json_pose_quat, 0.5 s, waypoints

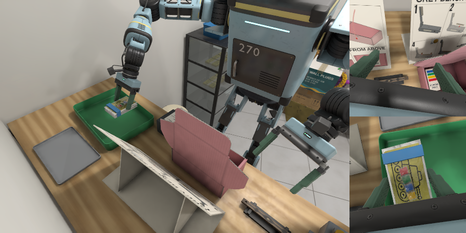R 564 -379 141, 47 -1 -88, -1 -100 1, 76. L 571 262 270, 65 -27 -71, -38 -92 0, 110. Base. Camera 955 264 704, -56 -49 -67, -66 75 0
{"right": {"position": [0.564, -0.379, 0.141], "rotation": [0.006, 0.970, -0.006, 0.242], "gripper": 0.076}, "left": {"position": [0.571, 0.262, 0.270], "rotation": [0.075, 0.907, -0.179, 0.374], "gripper": 0.110}, "base": [0.000, 0.000, 0.000]}

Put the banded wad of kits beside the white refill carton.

{"right": {"position": [0.565, -0.379, 0.141], "gripper": 0.072}, "left": {"position": [0.572, 0.262, 0.269], "rotation": [0.071, 0.905, -0.181, 0.379]}, "base": [-0.012, 0.051, -0.115]}
